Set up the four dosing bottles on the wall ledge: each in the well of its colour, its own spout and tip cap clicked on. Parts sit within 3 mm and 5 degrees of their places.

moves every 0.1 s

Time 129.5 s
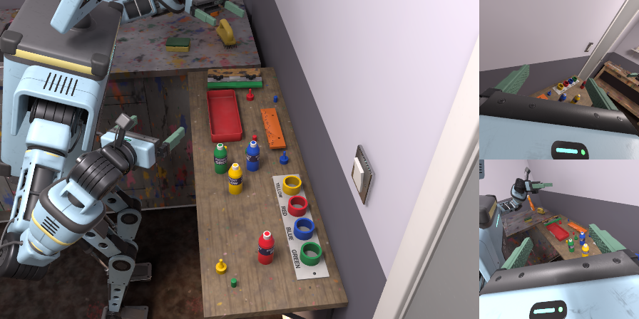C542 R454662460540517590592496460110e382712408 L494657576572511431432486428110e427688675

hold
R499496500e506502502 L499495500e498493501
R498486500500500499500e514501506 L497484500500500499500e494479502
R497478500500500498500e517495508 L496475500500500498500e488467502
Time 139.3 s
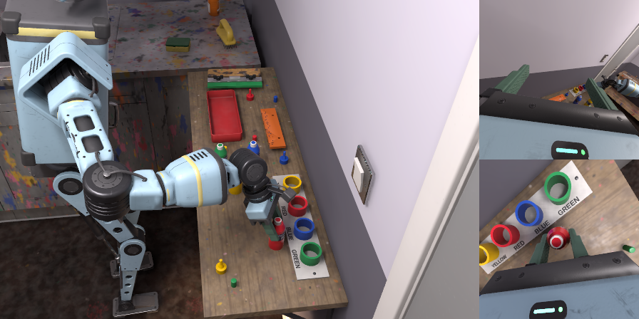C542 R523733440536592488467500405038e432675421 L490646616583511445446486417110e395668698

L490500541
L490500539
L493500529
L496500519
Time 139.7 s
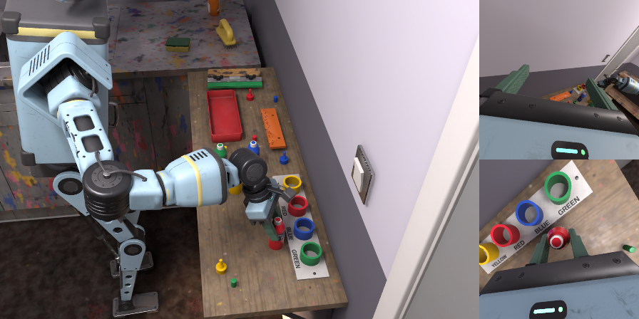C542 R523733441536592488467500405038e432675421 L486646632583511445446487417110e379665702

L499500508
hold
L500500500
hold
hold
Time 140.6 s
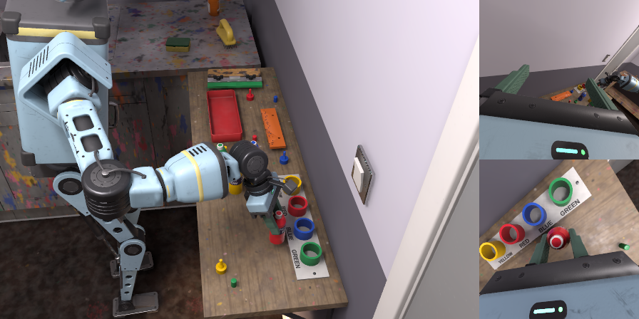C542 R524726442536593489469500405038e432674421 L485646634583511445446487417110e377664702

R508471537500492500500e517505509
R510484547500491500500
R511494550500491500500
R510500548500491500500
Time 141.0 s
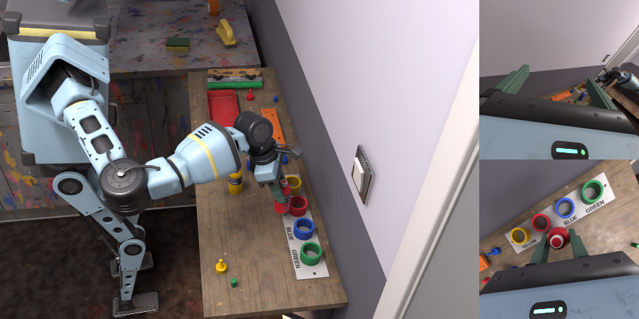C542 R528718461537593493481500402038e441678427 L485646634583511445446487417110e377665702

R507502537500494500500
R504502523
R502501511
hold
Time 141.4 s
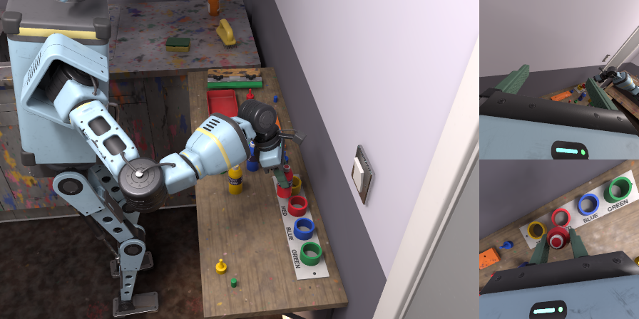C542 R530719472538593495487500401038e447682432 L485646634583511445446487417110e377665702

hold
hold
R508500497
R517500495
R521502494
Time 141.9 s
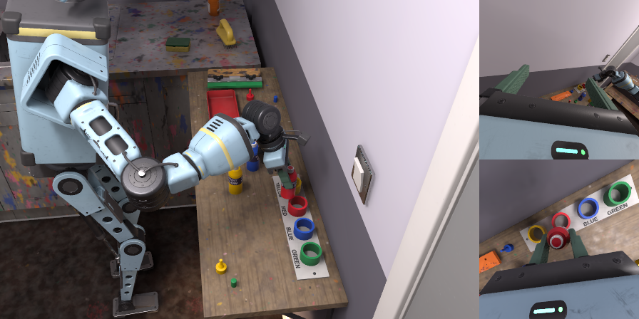C542 R534719471537593495487500401038e449683434 L485646634583511445446487417110e377665702

R519505494
R513508496
R506509498
R502509500
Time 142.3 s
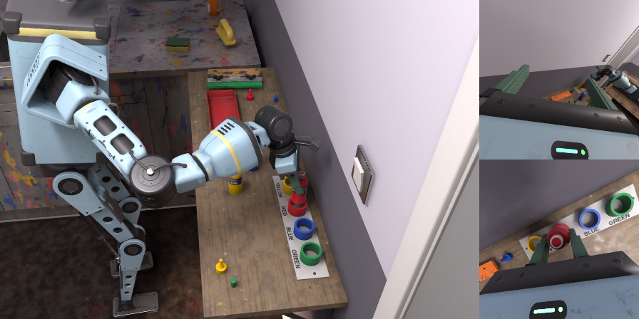C542 R540722469537593495487501401038e452685437 L485646634583511445446487417110e377665702

R500509500
R500508500
R500506500
R500503500
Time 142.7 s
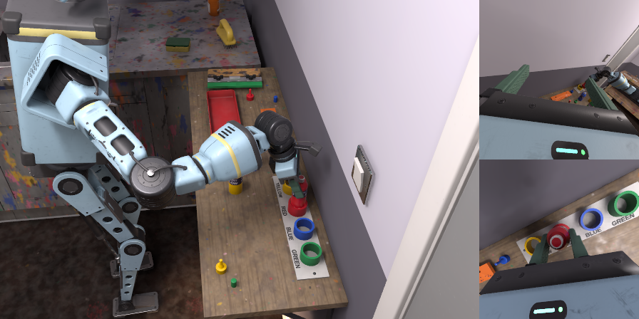C542 R540726469538593495487500401038e452686437 L485646634583511445446487417110e377665702

R499501500
hold
hold
R500506500
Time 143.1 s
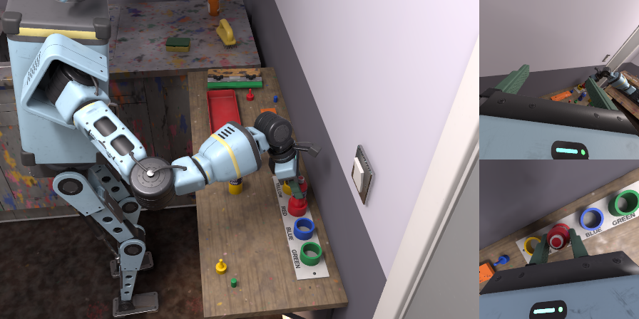C542 R540726469538593495487500401038e451686437 L485646634583511445446487417110e377665702

R500513500
R500515500
R500512500
R500507500 L500500500
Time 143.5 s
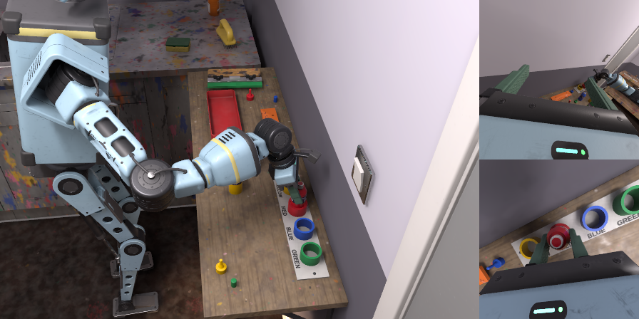C542 R540732469537593495487500401038e451688437 L485646634583511445446487417110e377665702

R500503500500500500515
hold
hold
hold
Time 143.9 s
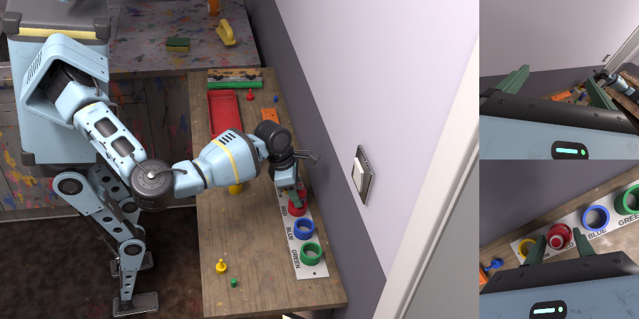C542 R540733469537593495487500401053e451688437 L485646634583511445446487417110e377665702

hold
hold
R494498503
R487494506
R476489510500499500500
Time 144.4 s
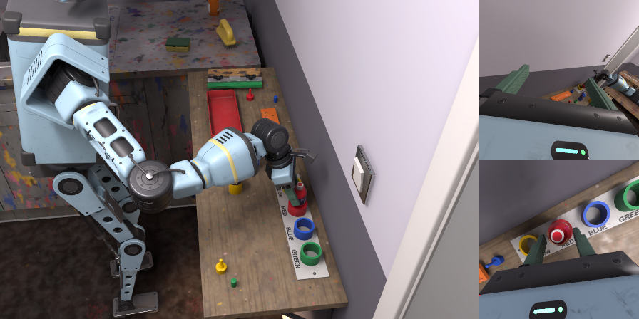C542 R537731470537593495487500401053e449687436 L485646634583511445446487417110e377665702

R466485513500498500508
R460482515500498501500
R458481517500498501500
R457481518500497501500
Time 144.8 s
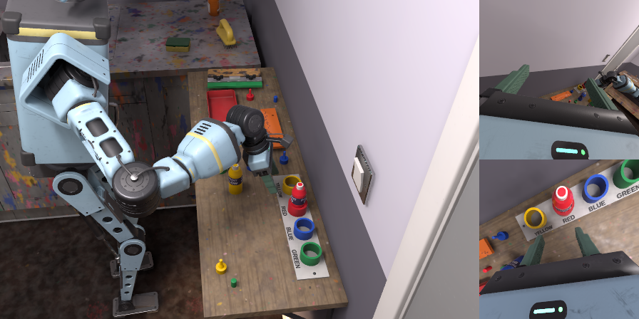C542 R521724477538593496490500401061e443683429 L485646634583511445446487417110e377665702

R457482518500496502500
R457482518
R457483518501497501500
R458486518501497501500
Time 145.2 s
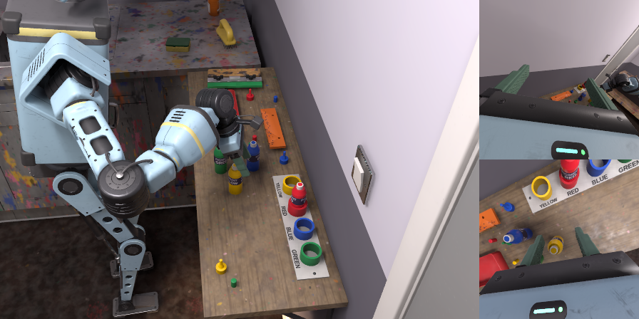C542 R502716485537593498494500400061e438677425 L485646634583511445446487417110e377665702

R462491517500497501500
R476500512
R491507506
R499507503
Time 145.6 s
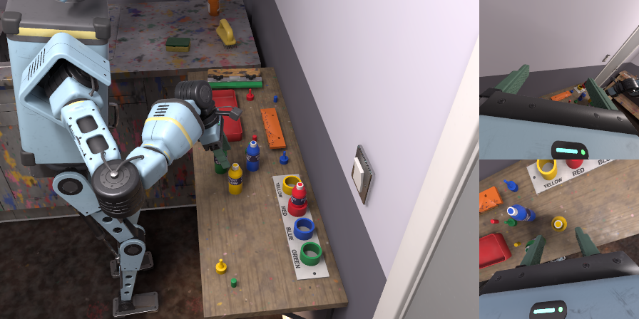C542 R491716490536593499497500400061e436676424 L485646634583511445446487417110e377665702

R500503501
hold
hold
R502504500
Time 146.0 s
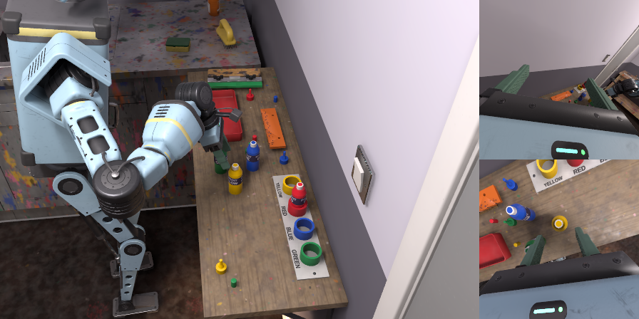C542 R491716491536593499497500400061e437677424 L485646634583511445446487417110e377665702

R504510499
R506519498
R508526498
R510528499
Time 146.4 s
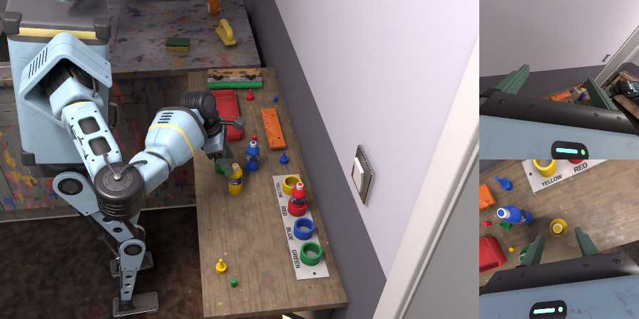C542 R494724490536593499497500400061e436679424 L485646634583511445446487417110e377665702

R510527499e501508503
R508521500e502505503
R505512500500500500500
R502506500
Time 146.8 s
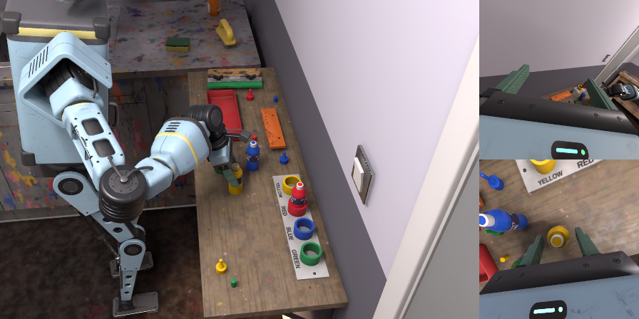C542 R497733490536593499497500400061e437682425 L485646634583511445446487417110e377665702

hold
hold
R500500500500500500474
hold
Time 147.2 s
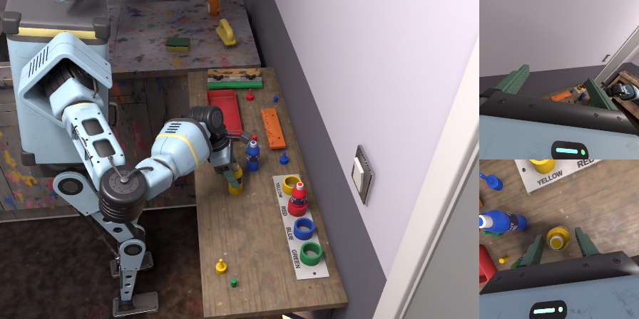C542 R498734490536593499497500400060e437682425 L485646634583511445446487417110e377665702

hold
hold
R500498500
R500492500
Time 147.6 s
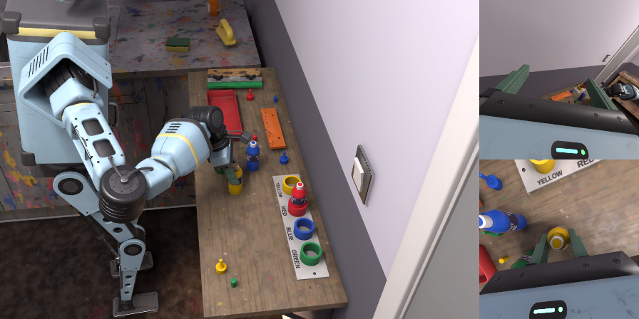C542 R498734490535593499497500400038e437682425 L485646634583511445446487417110e377665702

R502483500
R511473500
R522466501
R535471502
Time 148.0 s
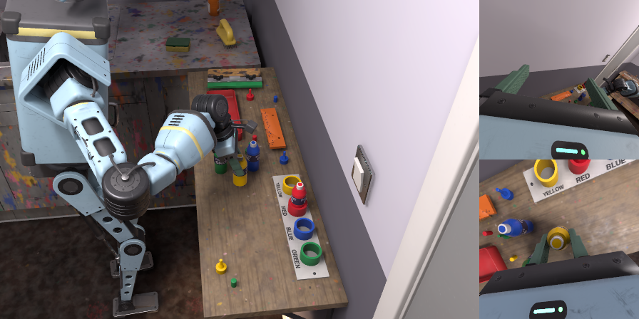C542 R502723490536593499497500400038e440681427 L485646634583511445446487417110e377665702

R544482502
R548493501500499500500
R546499501
R534502500
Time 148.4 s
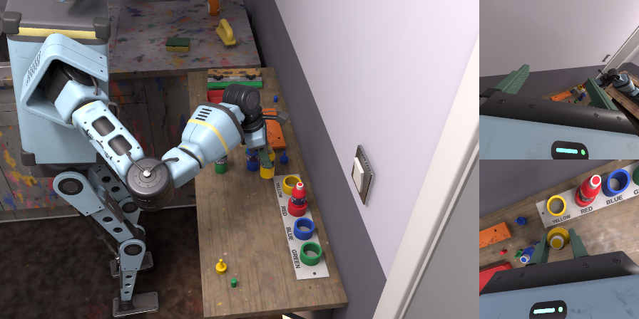C542 R522718490535594499498500400038e451685437 L485646634583511445446487417110e377665702

R522503500
R511502500
hold
hold
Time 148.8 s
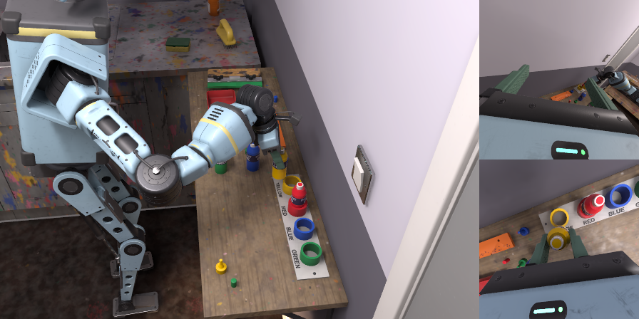C542 R528719490535594499498500400038e454686440 L485646634583511445446487417110e377665702

hold
R508500499
R517500499
R521502499
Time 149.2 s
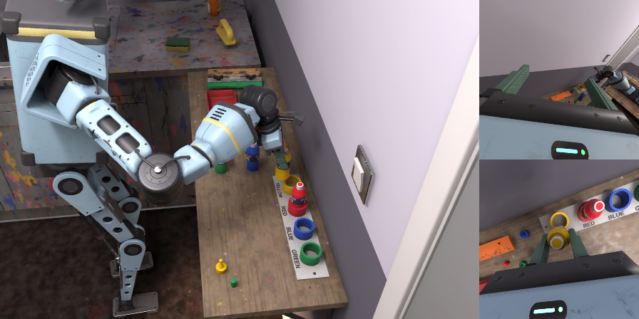C542 R532719490535593499498500400038e456687442 L485646634583511445446487417110e377665702

R520504499
R514507499
R507509500
R501510500
